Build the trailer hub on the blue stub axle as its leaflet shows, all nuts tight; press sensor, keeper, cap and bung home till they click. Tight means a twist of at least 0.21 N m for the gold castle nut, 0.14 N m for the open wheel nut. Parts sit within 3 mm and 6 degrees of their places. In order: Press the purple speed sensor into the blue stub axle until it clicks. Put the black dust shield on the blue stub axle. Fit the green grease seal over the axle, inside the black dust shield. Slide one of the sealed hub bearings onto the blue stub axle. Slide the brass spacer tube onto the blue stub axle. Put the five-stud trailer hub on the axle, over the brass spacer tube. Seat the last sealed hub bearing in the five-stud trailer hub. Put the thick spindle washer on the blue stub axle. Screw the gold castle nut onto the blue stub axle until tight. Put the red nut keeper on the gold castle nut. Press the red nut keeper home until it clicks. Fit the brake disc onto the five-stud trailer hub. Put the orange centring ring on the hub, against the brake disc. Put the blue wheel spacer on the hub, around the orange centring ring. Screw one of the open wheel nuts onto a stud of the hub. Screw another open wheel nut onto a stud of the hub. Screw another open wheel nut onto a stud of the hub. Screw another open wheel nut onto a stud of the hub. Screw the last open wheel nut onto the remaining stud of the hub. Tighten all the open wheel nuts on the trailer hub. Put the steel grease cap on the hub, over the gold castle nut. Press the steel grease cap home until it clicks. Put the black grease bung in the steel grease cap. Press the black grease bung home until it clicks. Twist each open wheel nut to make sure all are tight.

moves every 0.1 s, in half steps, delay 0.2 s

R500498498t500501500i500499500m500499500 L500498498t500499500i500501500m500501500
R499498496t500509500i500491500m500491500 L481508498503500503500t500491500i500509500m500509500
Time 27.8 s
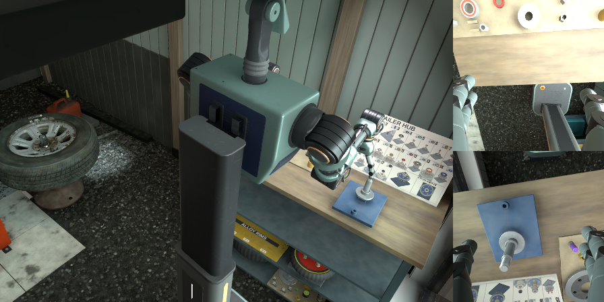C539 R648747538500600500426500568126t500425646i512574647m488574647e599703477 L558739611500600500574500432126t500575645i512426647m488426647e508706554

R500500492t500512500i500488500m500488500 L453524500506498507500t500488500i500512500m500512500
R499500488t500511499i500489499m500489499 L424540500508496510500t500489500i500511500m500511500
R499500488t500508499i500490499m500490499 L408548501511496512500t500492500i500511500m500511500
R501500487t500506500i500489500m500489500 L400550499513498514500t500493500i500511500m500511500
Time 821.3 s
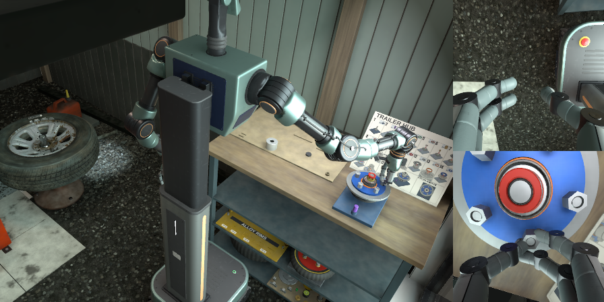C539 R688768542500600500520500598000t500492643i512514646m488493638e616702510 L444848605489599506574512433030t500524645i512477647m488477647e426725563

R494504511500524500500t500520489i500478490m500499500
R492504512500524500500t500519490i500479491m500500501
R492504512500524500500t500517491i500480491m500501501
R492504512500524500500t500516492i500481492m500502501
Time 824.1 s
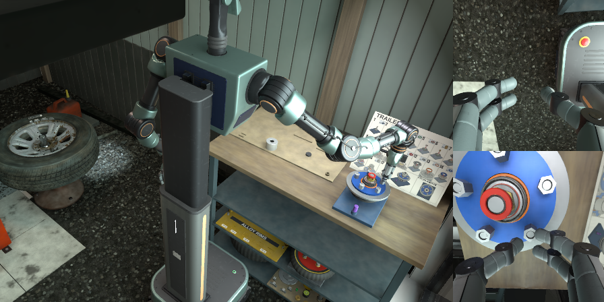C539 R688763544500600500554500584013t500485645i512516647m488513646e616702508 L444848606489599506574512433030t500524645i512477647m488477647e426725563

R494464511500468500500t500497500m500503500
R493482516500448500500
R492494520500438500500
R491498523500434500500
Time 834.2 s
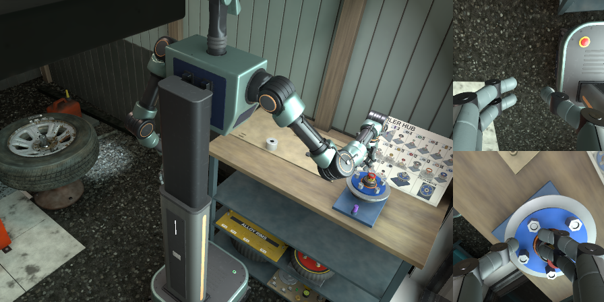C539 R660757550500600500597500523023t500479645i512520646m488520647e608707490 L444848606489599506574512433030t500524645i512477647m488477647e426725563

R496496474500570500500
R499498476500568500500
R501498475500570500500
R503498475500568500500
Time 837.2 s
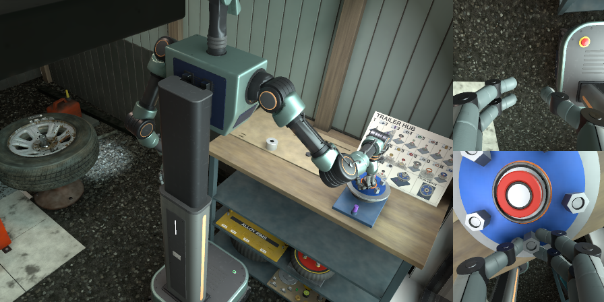C539 R660770537499600500544500410009t500487644i512516646m488511645e606703479 L444848606489599506574512433030t500524645i512477647m488477647e426726563

Ri500478491m500484493
hold
R496494501500504500500
R495496503500516500500
R495496505500528500500t500522488i500479490m500484492
R493496508502534500500t500525485i500476488m500481490
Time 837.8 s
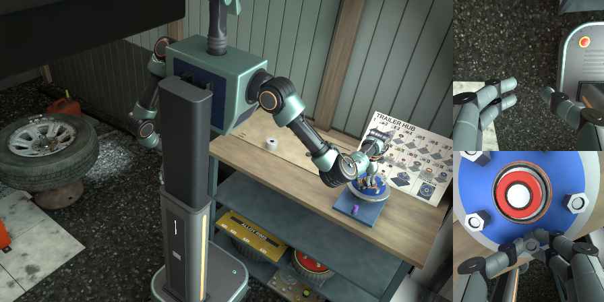C539 R660770537500600500543500410005t500489643i512514647m488509645e606703479 L444848606489599506574512433030t500524645i512477647m488477647e426725563

R498502502500540500500t500526484i500474487m500485491
R505506497500540502500t500529481i500471485m500491495
R504506499501540504500t500527483m500494497
R501508496501540504500i500471486m500498500
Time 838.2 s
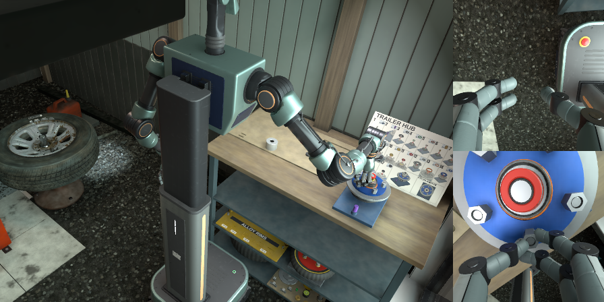C539 R658768540501600500524500403000t500492642i512514647m488494638e606704480 L443849606490599506574512433030t500524645i512477647m488477647e426725563

R496516491499542506500t500515492m500505503
R487506507503540503500t500477515i500502502m500523512
R490500502500536502500i500517509m500529514
R492502500500522502500i500521511m500531514
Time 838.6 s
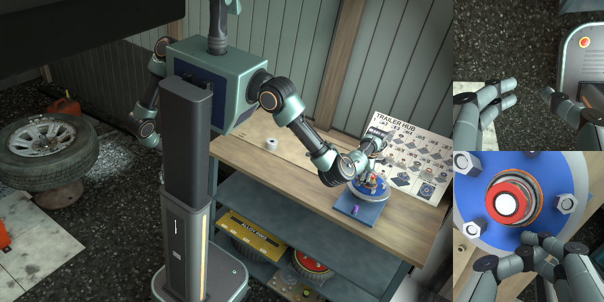C539 R660769541501600500497500400000t500515629i512494638m488486634e606705482 L444848606489599506574512433030t500524645i512477647m488477647e426726563

R495510497502496502500t500484509i500514506m500520508
Rt500486506i500513505m500518507
Rt500485506i500513505m500518507
Rt500484506i500513505m500518507
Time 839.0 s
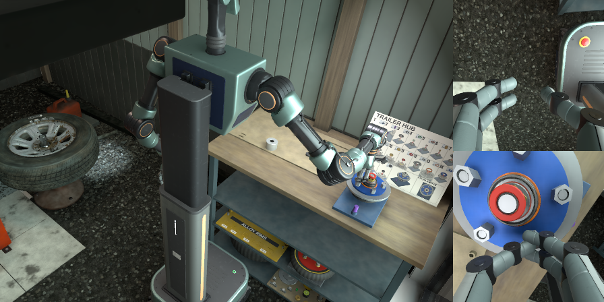C539 R660766542502600500487501401000t500499640i512502643m488502643e606705482 L444849606490599506574512433030t500524645i512477647m488477647e426725563

Rt500494502m500517506
R494516493t500502500i500511504m500517506
Ri500509503m500515506
R491526488499508504500i500509503m500515506
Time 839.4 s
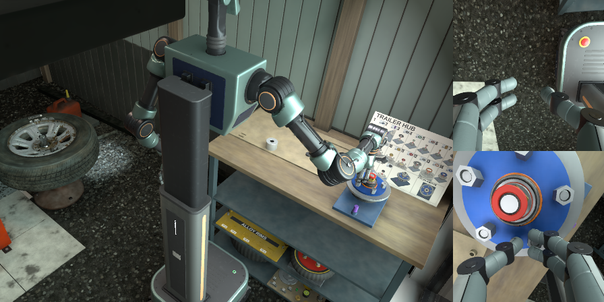C539 R660766542502600501488501401006t500484646i512508646m488506644e606705482 L444849606490599506574512433030t500524645i512477647m488477647e426726563

R486538485497516507500m500515506
R486542485497514507500t500501500m500517507
Ri500512505m500519508
R488538490499504504500i500514505m500521509
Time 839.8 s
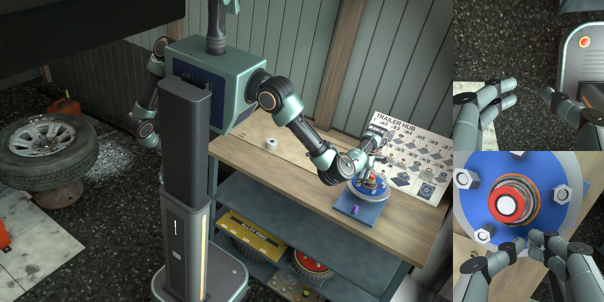C539 R660766542501600500483501401001t500488646i512507645m488506643e606705483 L444849606490599506574512433030t500524645i512477647m488477647e426725563

Rm500522509
Rt500502499i500516506m500524510
Rt500499499i500520506m500528510
R488532490t500496499i500524506m500532510
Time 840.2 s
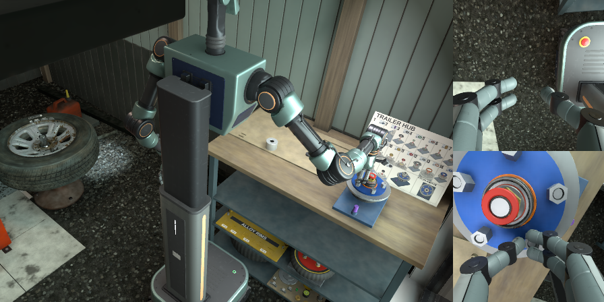C539 R660767541501600500480500402001t500488646i512506644m488505643e606705483 L444849606490599506574512433030t500524645i512477647m488477647e426726563

R488524490i500525505m500534509
R485514489i500526505m500536509
R485506487i500524504m500536508
R489500488i500507501m500535508
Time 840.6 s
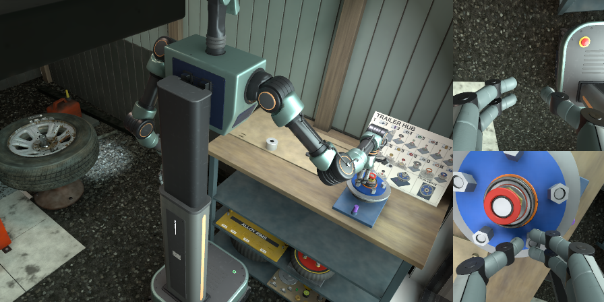C539 R660766542501600500481501402007t500485645i512510646m488508644e606705483 L444849606490599506574512433030t500524645i512477647m488477647e426726563

R499484496i500489498m500494498
R498484498t500501500i500485497m500478496
Ri500487497m500477495
Rm500486496
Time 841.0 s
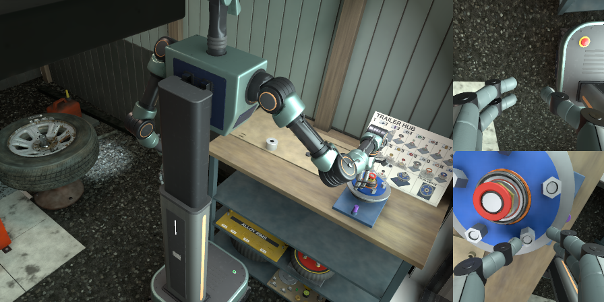C539 R658766540499600500480499402033t500483645i512528649m488539652e606704481 L444848606489599506574512433030t500524645i512477647m488477647e426726563

hold
Ri500499500
Rm500499500
R500498500
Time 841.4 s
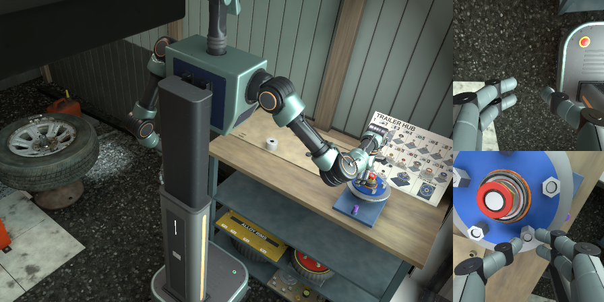C539 R658765540499600500480499402015t500484645i512515646m488516646e607703480 L444848606489599506574512433030t500524645i512477647m488477647e426725563

hold
R500498500
hold
hold
R498468502500498500500t500497500i500503500m500503500
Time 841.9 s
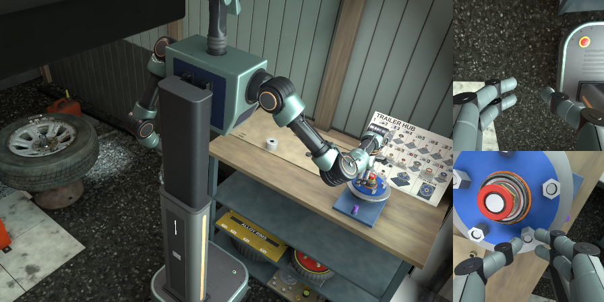C539 R659765540499600499480499402014t500484645i512515647m488515646e607703481 L444848606489599506574512433030t500524645i512477647m488477647e426725563

R497442505500492500500t500495500i500505500m500505500
R499452506500470500500
R497480505500448500500
R497494507502434500500
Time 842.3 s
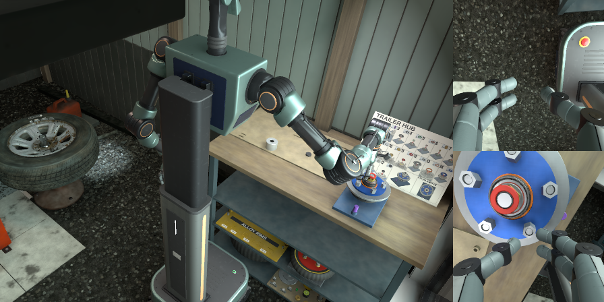C539 R659758541499600499484499401021t500480645i512518647m488518646e609700480 L444848606489599506574512433030t500524645i512477647m488477647e426725563

R497498507502432500500
R497498507500430500500
R497498507500430500500
R498498509500430500500
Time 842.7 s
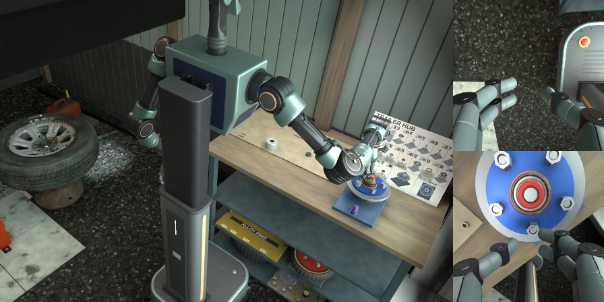C539 R659757542499600500531500405024t500479645i512520647m488520647e609700480 L444848606489599506574512433030t500524645i512477647m488477647e426725563

R500498508500430500500
R500498508500430500500
R497498507502432500500
R498498509502432500500
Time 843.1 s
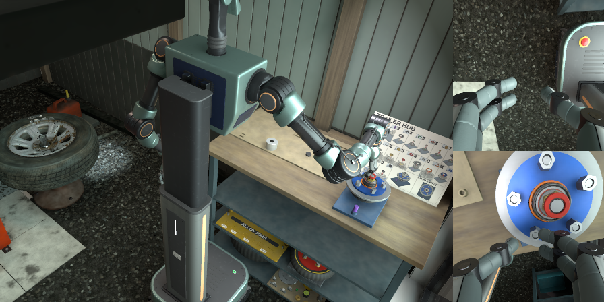C539 R659757544499600499573500432024t500479645i512520647m488520647e609702483 L444848606489599506574512433030t500524645i512477647m488477647e426725563

R498498509500430500500
R498498509500432500500
R498498509500430500500
R499498506500430500500
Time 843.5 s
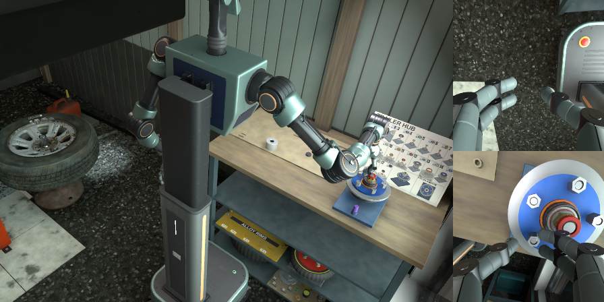C539 R659757546499600500597500475024t500479645i512520647m488520647e609703485 L444848606489599506574512433030t500524645i512477647m488477647e426725563

R499498506500430500500
R500498508502430500500
R500498508502432500500
R499496506500430500500
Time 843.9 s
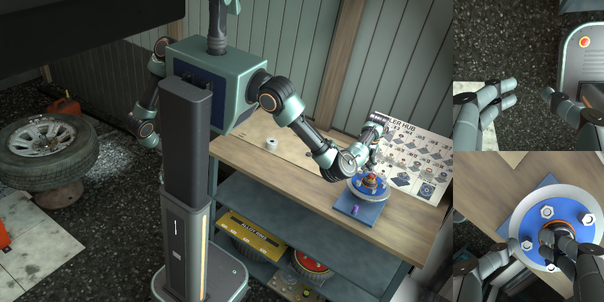C539 R659757547500600499597501525024t500479645i512520647m488520647e608705487 L444848606489599506574512433030t500524645i512477647m488477647e426725563

R499496506500430500500
R500498508500432500500
R502498508500432500500
R502498508500430500500
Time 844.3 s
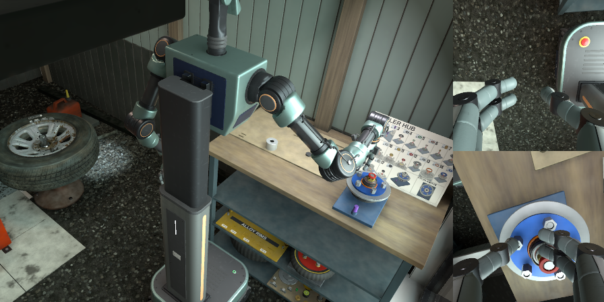C539 R660757549500600500573500569024t500479645i512520647m488520647e608706489 L444848606489599506574512433030t500524645i512477647m488477647e426725563

R501498506500430500500
R499498506500430500500
R501498506502432500500
R501498506502430500500
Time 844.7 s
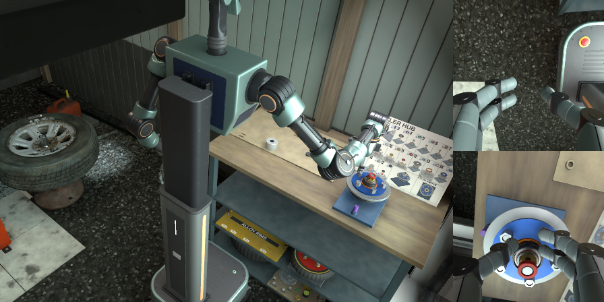C539 R660757551499600499531501595024t500479645i512520647m488520647e608707491 L444848606489599506574512433030t500524645i512477647m488477647e426725563

R503498505500430500500
R503498505500432498500
R504498507500432498500
R502498508500432500500
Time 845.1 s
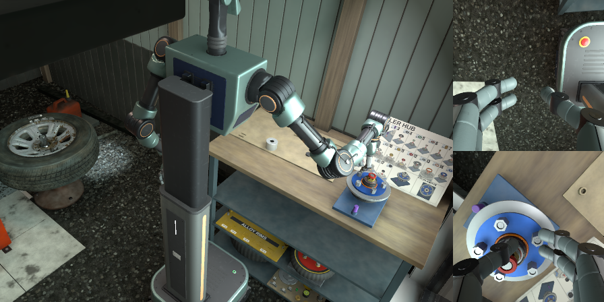C539 R661757552499600500481500598024t500479645i512520647m488520647e608708493 L444848606489599506574512433030t500524645i512477647m488477647e426725563

R501498506500430500500
R503496505500430500500
R503496505500430500500
R503498505500430500500
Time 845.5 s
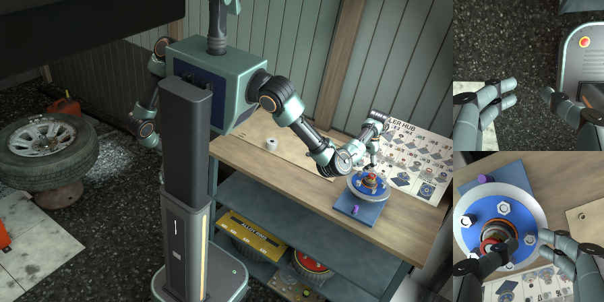C539 R662757553500600500436500577024t500479645i512520647m488520647e608709496 L444848606489599506574512433030t500524645i512477647m488477647e426725563

R503500505500432500500
R503498505500432500500
R503496505500430500500
R503498505502430500500
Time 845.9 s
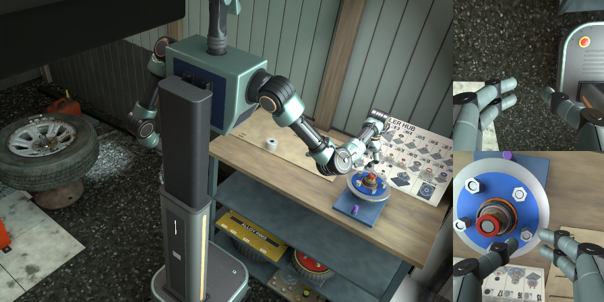C539 R663757555500600499407500537024t500479645i512520647m488520647e608709498 L444848606489599506574512433030t500524645i512477647m488477647e426725563

R503500505502430500500
R501500504500430498500
R501502504500434498500
R501520506500446500500
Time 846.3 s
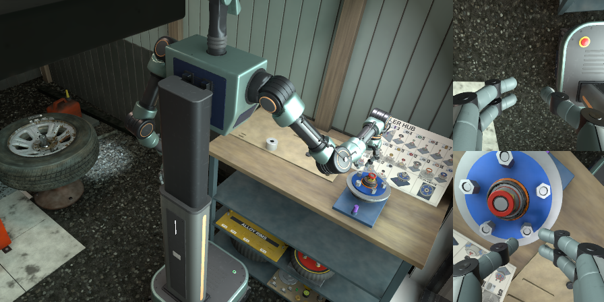C539 R665757556500600500401500487024t500479645i512520647m488520647e609710500 L444848606489599506574512433030t500524645i512477647m488477647e426725563

R503542505500462500500
R500556502500480500500
R498554500
R498532498
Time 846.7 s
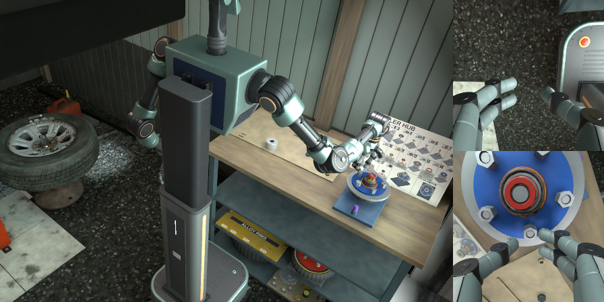C539 R665763557500600500411500454024t500479645i512520647m488520647e608711503 L444848606489599506574512433030t500524645i512477647m488477647e426725563

hold
R498498498
hold
hold
R500498498
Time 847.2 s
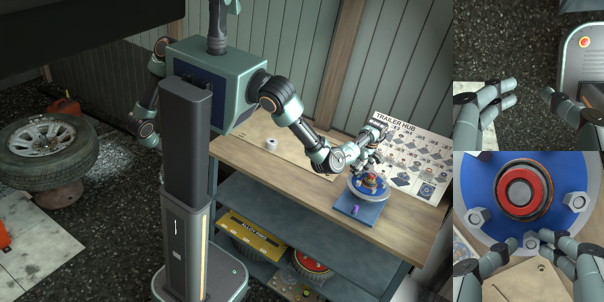C539 R665770557500600500412500453024t500479645i512520647m488520647e606713505 L444848606489599506574512433030t500524645i512477647m488477647e426725563

R501498496500502500500
hold
hold
hold
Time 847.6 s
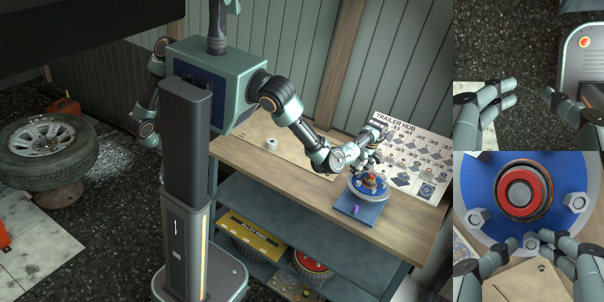C539 R666770557500600500411500454024t500479645i512520647m488520647e606713505 L444848606489599506574512433030t500524645i512477647m488477647e426725563

Rt500508500i500492500m500492500
Rt500507498i500495499m500495499
Rt500521491i500483494m500483494
Rt500531481i500474487m500474487
Rt500531480i500473486m500474487
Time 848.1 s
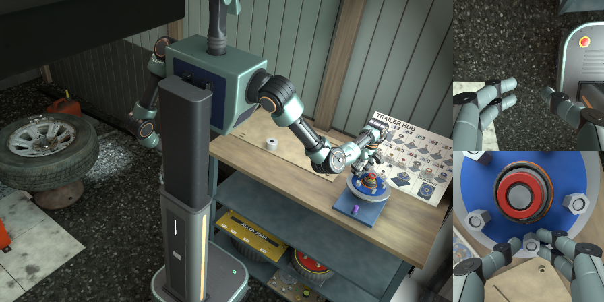C539 R666770557500600500411500454015t500484645i512516647m488516646e606713505 L444848606489599506574512433030t500524645i512477647m488477647e426725563

R498496500t500528482
hold
Rt500525484i500471485m500495497
Ri500471485m500496498
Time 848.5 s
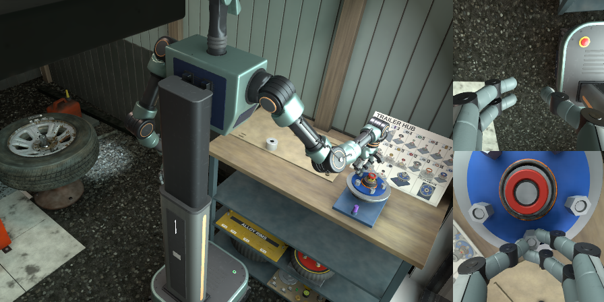C539 R667768558500600500412500453000t500493641i512515646m488494637e606713506 L444848606489599506574512434030t500524645i512477647m488477647e426725563

hold
R492510491500506500500i500470485
R492512491498514500500
R494512491498520502500
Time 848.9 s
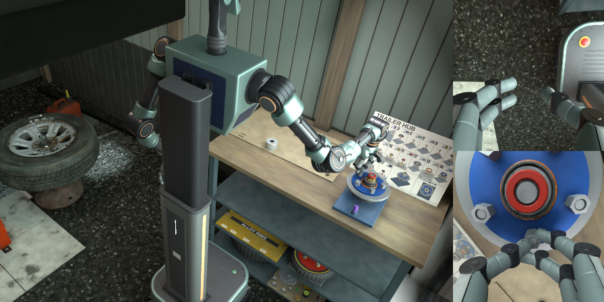C539 R666768558501600500411501454000t500495640i512516647m488494637e606713505 L444849606490599506574512433030t500524645i512477647m488477647e426725563

R492512491499522504500
R492512491499524504500
R492514491498524502500
R486516501501522504500t500518489i500468484m500499500
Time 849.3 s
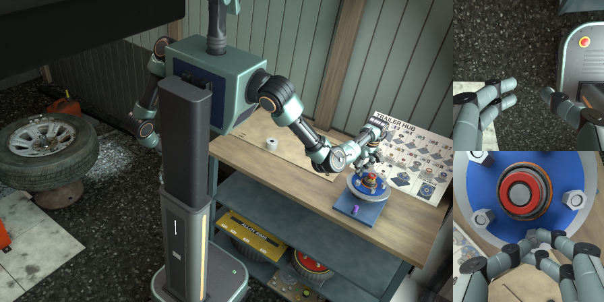C539 R667768558502600501407502464000t500495640i512516647m488494637e606713505 L444849606490599506574512433030t500524645i512477647m488477647e426725563

R487504505500522502500t500506499i500490496m500499501
R492498502500522500500t500479514i500517510m500520511
R498498498500518500500t500475515m500520511
Rt500478512i500518509
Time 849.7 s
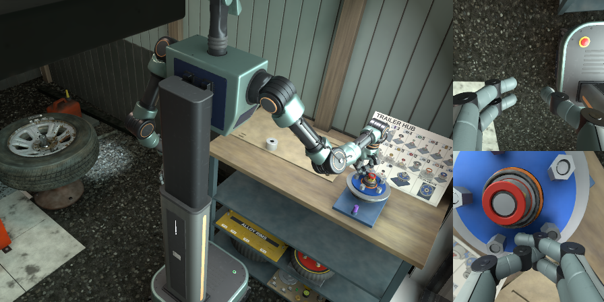C539 R666770557500600500402500479000t500513631i512491636m488490636e606713505 L444848606489599506574512433030t500524645i512477647m488477647e426726563

Rt500487506i500517507
R500498498i500515506
Rt500496500i500515506
Ri500513505
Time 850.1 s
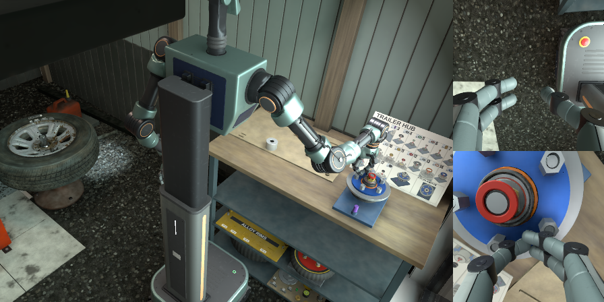C539 R666769557500600500401500487000t500492645i512502643m488509646e606713505 L444848606489599506574512433030t500524645i512477647m488477647e426725563

Ri500512504
Ri500512503
hold
hold
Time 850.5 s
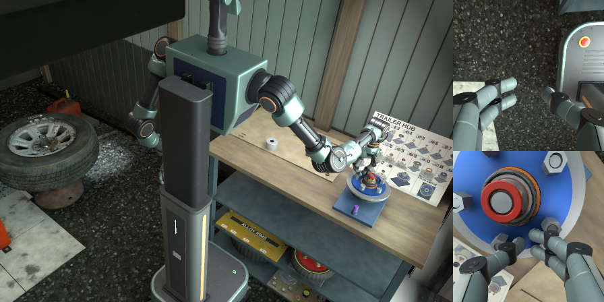C539 R667768557500600500401500487004t500488645i512509647m488510647e606713505 L444848606489599506574512433030t500524645i512477647m488477647e426725563

R490506494500504500500
R488510492500510500500i500510503
R488510492500516500500
R490510494500516500500i500510503
